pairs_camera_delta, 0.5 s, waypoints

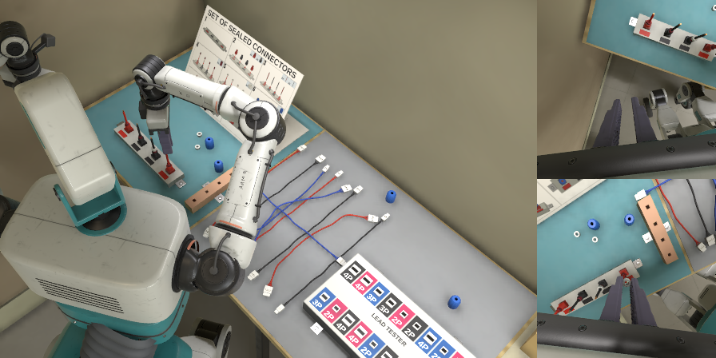R -263 -86 1478, 1 59 80, 9 80 -59, 14. L -551 -149 1429, 0 58 81, 94 29 -20, 20. Base. Camera 1278, 0 -59 -81

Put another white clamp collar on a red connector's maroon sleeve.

R: position x=-10 y=-3 z=+4 rotation rx=+0.4 ry=-0.2 rz=+0.1 grip=-4 | L: position x=+0 y=+0 z=+0 rotation rx=-0.1 ry=+0.0 rz=+0.0 | base forward=+0 left=+0 turn_left=+0.0
